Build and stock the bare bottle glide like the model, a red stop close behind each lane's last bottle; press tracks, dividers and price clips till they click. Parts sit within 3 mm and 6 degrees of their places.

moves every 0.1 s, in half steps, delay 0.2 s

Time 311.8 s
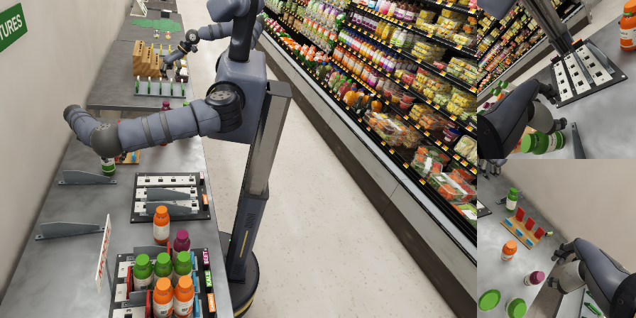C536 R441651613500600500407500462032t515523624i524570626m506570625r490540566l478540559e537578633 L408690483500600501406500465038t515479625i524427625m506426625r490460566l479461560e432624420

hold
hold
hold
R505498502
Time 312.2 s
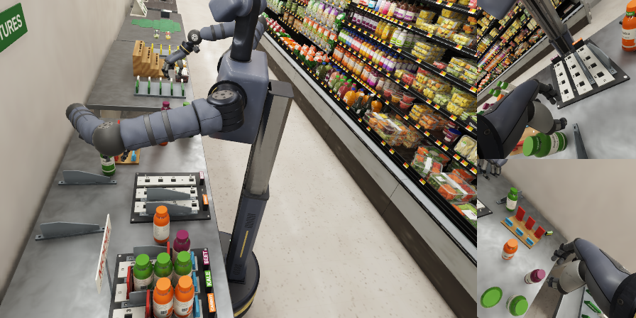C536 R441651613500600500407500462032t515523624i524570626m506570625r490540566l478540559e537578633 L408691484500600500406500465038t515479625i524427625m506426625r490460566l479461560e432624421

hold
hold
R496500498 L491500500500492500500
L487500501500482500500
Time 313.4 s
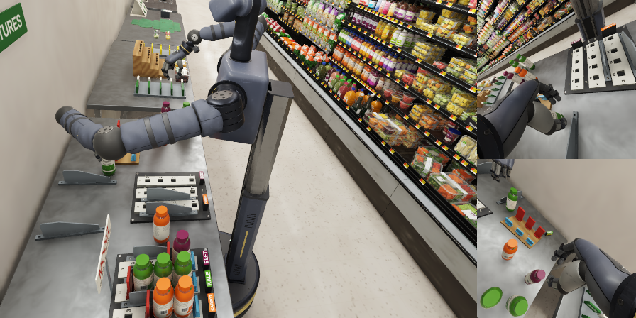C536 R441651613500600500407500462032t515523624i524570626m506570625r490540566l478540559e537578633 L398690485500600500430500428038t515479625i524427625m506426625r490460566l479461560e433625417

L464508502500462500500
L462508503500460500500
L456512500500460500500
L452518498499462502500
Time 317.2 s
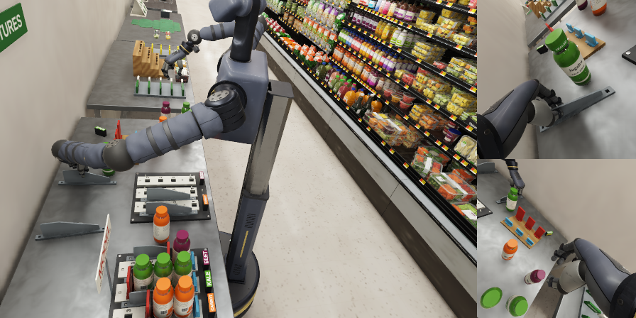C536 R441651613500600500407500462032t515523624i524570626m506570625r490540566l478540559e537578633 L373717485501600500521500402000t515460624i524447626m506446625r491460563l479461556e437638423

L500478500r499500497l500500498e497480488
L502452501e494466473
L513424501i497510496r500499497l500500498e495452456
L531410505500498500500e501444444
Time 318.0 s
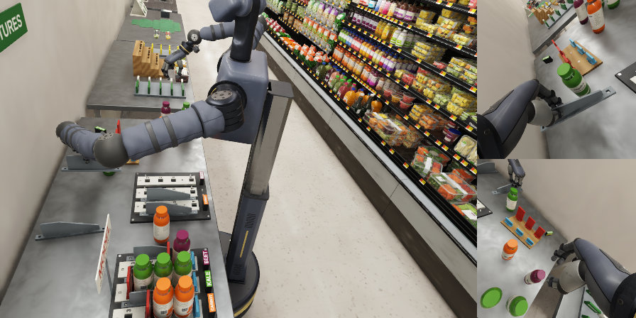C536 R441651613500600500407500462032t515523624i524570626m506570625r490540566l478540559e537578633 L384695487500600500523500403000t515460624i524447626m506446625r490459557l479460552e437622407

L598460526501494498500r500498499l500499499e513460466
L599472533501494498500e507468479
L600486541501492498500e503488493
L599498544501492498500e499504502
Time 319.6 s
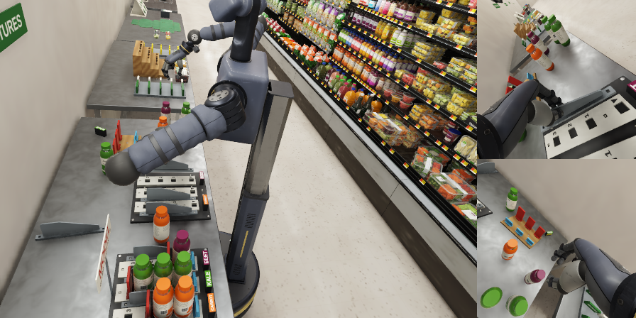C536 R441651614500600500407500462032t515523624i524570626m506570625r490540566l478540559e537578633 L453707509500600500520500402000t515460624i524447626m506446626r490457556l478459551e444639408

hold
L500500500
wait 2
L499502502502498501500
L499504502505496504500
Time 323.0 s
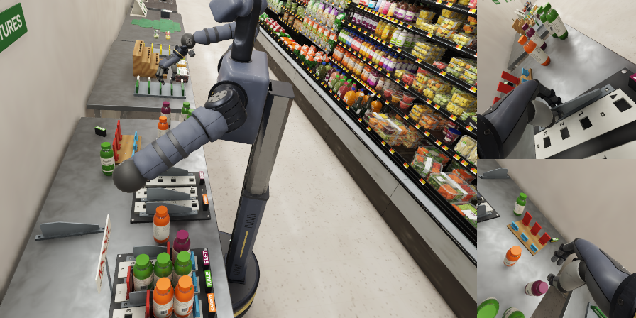C536 R432658600500600500413500450027t515526624i524568625m506568625r490540566l478540559e523591639 L453716509499600499523500403002t514463624i524446625m506445625r490457556l478459551e447644409

R447544417500482500500 L485436450500488500500t501506500i500490499m500491500r500501504l500501503
R445544416499480502500 L477442424500490500500i500494499m500495499r500502507l501502505
R444546416501478503500 L473448409500494500500i500499500m500499500l500501503
R445546416502476501500e412588463 L472454402499492497500m500501500r500500504l500500503
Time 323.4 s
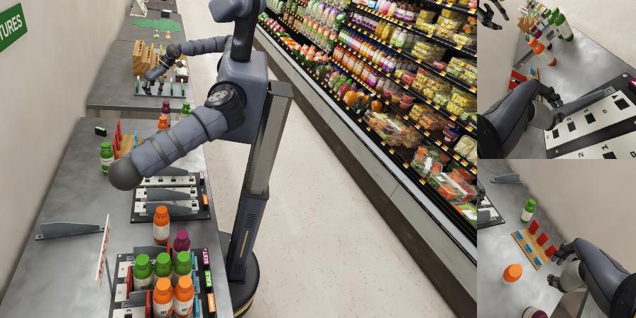C536 R421667583501600499420500440028t515526624i524568626m506568625r490540566l478540559e504615639 L451703502499600499529500404018t515469624i524436625m506435625r490459559l478460554e448635398

R448544420500476500500e416572458 L474458401499486497500m500502500r500500502l500500503
R453536433500480500500 L476458402500482500500m500502500r500500502l501500502
R466528448500484500500 L479458401500478500500
R483514470499490502500 L480458399498474499500r500500502l501500501
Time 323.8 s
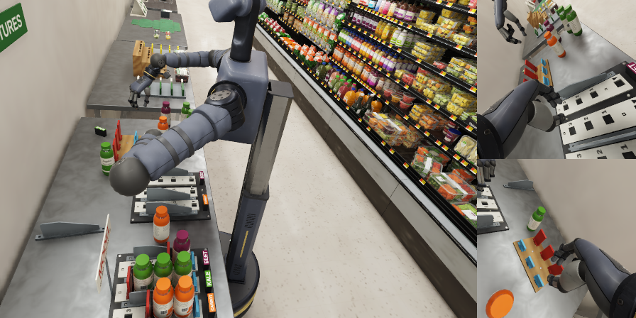C536 R409677565501600500432500427028t515526624i524568626m506568625r490540566l478540559e486632631 L445693481500600499536500407019t515470624i524436625m506436625r490459564l478460558e461620380

R496506489 L480460399498472499500
L480460399500472500500
R501500503 L480460399500470500500
L480460399498470499500
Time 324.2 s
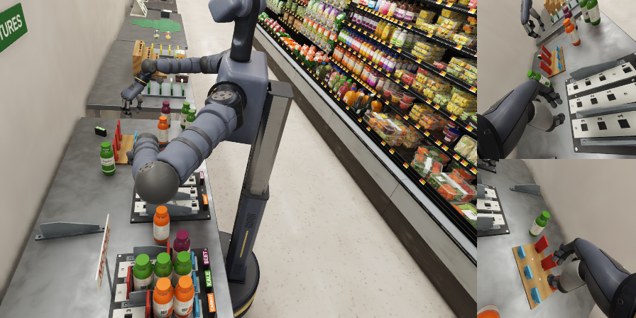C536 R405680560500600500436500423028t515526624i524568626m506568625r490540566l478540559e482635628 L440684459500600499554499416018t515470624i524436625m506437625r490459566l479461559e484609367

L480460399499472497500
L480456399501474498500
L481454400500474500500
Re500498500 L484450403498478499500e580498503
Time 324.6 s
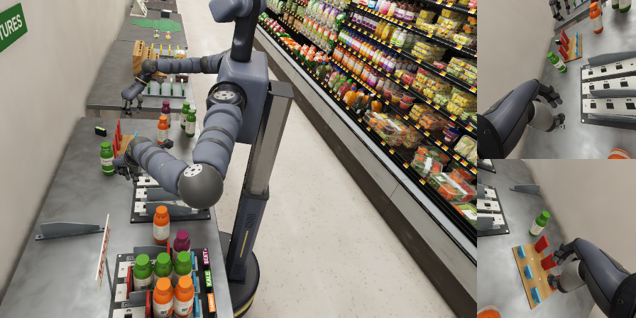C536 R405680560500600499436500423028t515526624i524568626m506568625r490540566l478540559e482635628 L436676437501600500570499429018t515470624i524436625m506437625r490459566l479461559e506604363

L486448404498482499500
L487442407500484500500
L491440408501486498500
L490442414499486497500
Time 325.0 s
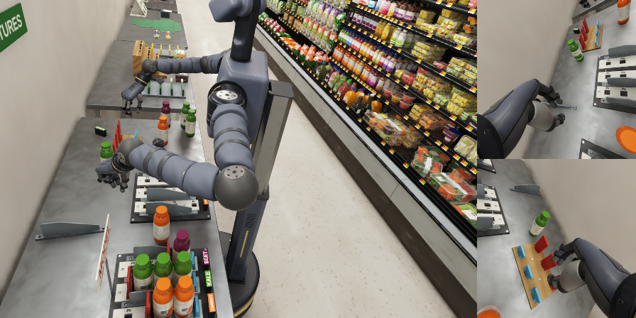C536 R406680560500600499436500423028t515526624i524568626m506568625r490540566l478540559e482634628 L433664416500600500580499441018t515470624i524436625m506437625r490459566l479461559e522603364

L492448426498486499500
L494466449500486500500
L497484472500486500500
hold
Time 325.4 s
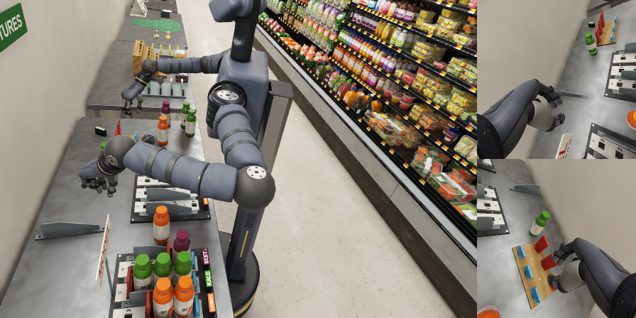C536 R405680560500600499436500423028t515526624i524568626m506568625r490540566l478540559e482634628 L431653399501600500586499449018t515470624i524436625m506437625r490459566l479461559e527603365

L500498500
hold
L500500500
hold
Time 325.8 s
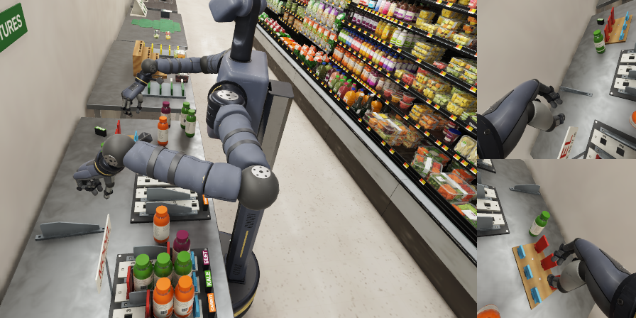C536 R405680560500600499436500423028t515526624i524568626m506568625r490540566l478540559e482634628 L431651397501600500589499454018t515470624i524436625m506437625r490459566l479461559e528603366

B501500507
B502500519
B503500533
R500500496 L502502496500498500500 B503500546
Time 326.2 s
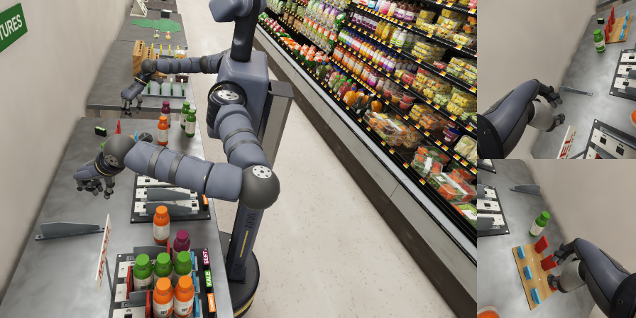C536 R404680558500600499438500422028t515526624i524568626m506568625r490540566l478540559e479634627 L433651395501600500590499455018t515470624i524436625m506437625r490459566l479461559e530603366

B504500556
R500498496 B505500565
B506500571
B507500576
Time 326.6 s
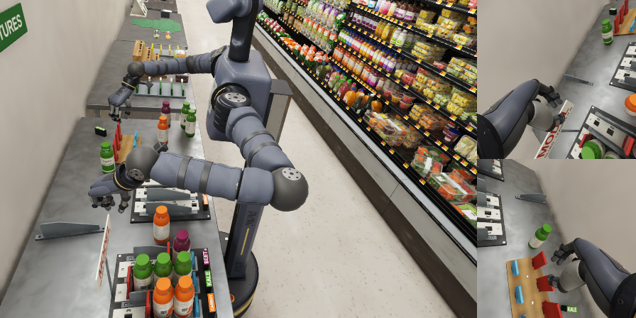C536 R395680537500600499451500413028t515526624i524568626m506568625r490540566l478540559e458634618 L449652381501600500596499471018t515470624i524436625m506437625r490459566l479461559e550603368

L500500500 B507500578
B507500578
R501500498 B506500575
B506500569
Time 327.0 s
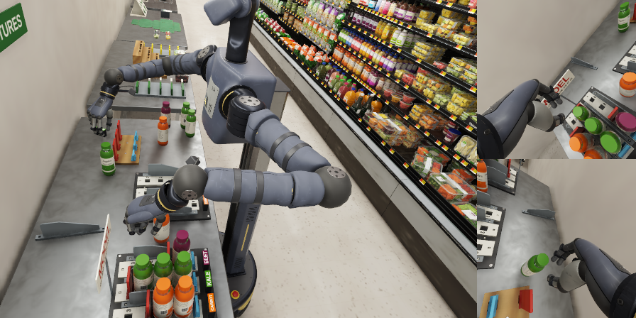C536 R387680506501600500472500404028t515526624i524568626m506568625r490540566l478540559e431634599 L475652367501600500600499493018t515470624i524436625m506437625r490459566l479461559e577603376

R502500501 B505500560
B504500550
R498500504 B503500538
R500500504 L497498501 B503500525
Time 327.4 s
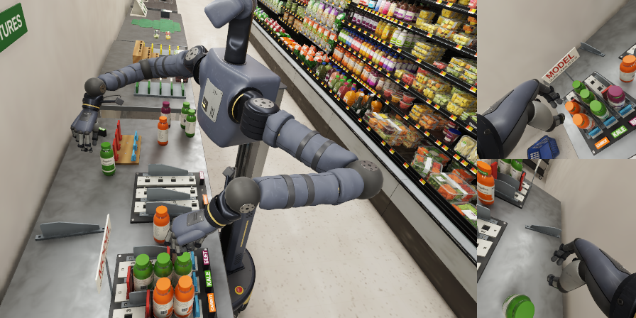C536 R387680480500600500490500401028t515526624i524568626m506568625r490540566l478540559e413635579 L499652359501600501599499511018t515470624i524436625m506437625r490459566l479461559e597603387

B502500512
R498500504 L497500501
hold
hold
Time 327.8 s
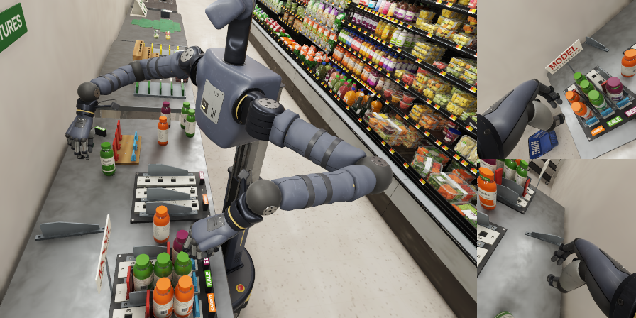C536 R387680473500600500495500400028t515526624i524568626m506568625r490540566l478540559e409634574 L505652358501600501599499516018t515470624i524436625m506437625r490459566l479461559e601603390

hold
L500500500
hold
hold
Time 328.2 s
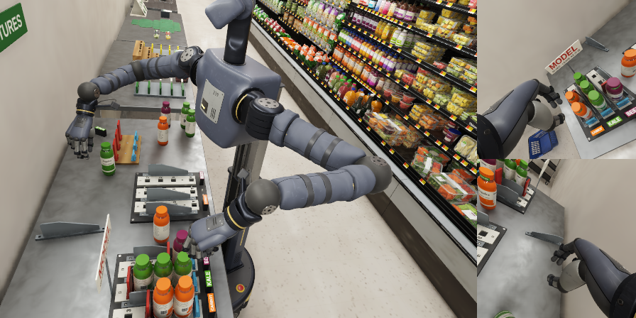C536 R387680474500600500494500400028t515526624i524568626m506568625r490540566l478540559e409634574 L505652358501600500599499516018t515470624i524436625m506437625r490459566l479461559e601603390

hold
R498512479500498500500
R495524456500496500500
R494538431500492500500
R492544415500490500500
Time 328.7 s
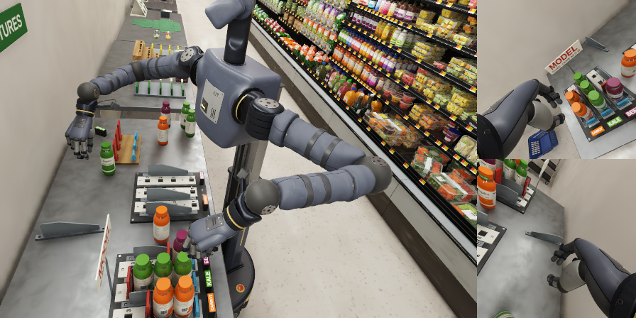C536 R387682471501600500495500400028t515526624i524568626m506568625r490540566l478540559e408637570 L504652358501600500599499516018t515470624i524436625m506437625r490459566l479461559e601603390

R493546407500488500500
R495544408499488502500
R498540407499486502500
R499536405499484502500
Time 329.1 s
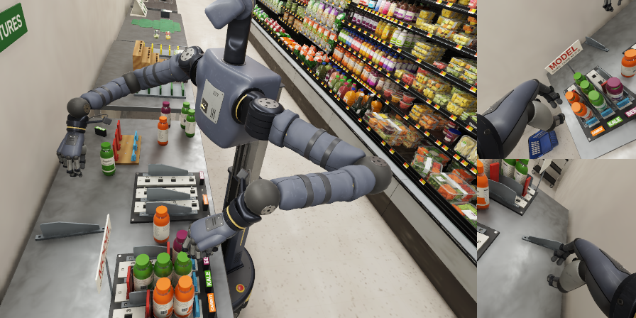C536 R385691453501600500503500400028t515526624i524568626m506568625r490540566l478540559e405645550 L504652358501600500599499516018t515470624i524436625m506437625r490459566l479461559e601603390

R501532404499482502500
R503532405499480502500
R506532413499480502500
R504532427499482502500
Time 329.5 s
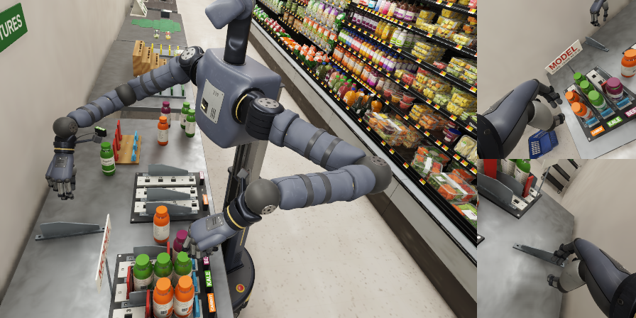C536 R385699433501600500516500401028t515526624i524568626m506568625r490540566l478540559e406648527 L504652358501600500599499516018t515470624i524436625m506437625r490459566l479461559e601603390

R503530453499484502500
R502524477500488500500
R501514494500494500500
R499504497
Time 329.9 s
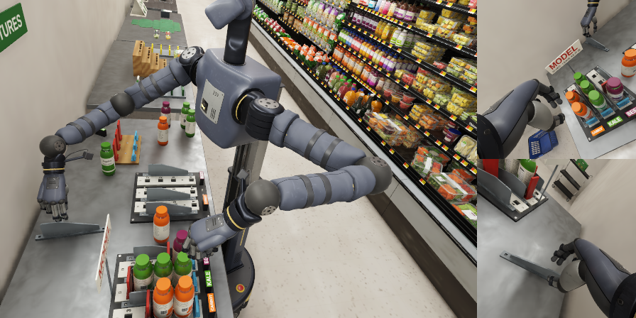C536 R386705419500600500528500404028t515526624i524568626m506568625r490540566l478540559e410647512 L504652358501600500599499516018t515470624i524436625m506437625r490459566l479461559e601603390

hold
R500500500
hold
hold
